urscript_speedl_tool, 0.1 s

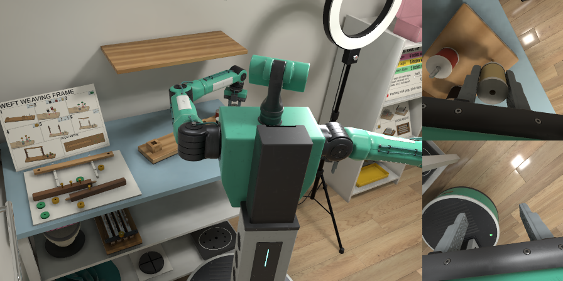R 581 1145 1413, 0 100 0, 100 0 -9, 76. L 174 1060 1766, 0 100 0, 96 0 -26, 35. Base. Camera 1151, 3 58 81, 100 -5 0

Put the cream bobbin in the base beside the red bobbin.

speedl(in_tool([0.000, 0.000, 0.000, 0.00, 0.00, 0.00]), a=5) # right
rq_move(79) # right
speedl(in_tool([-0.003, 0.001, 0.041, 0.00, 0.00, 0.00]), a=5) # left
rq_move(196) # left
set_base([0.000, 0.000, 0.00])
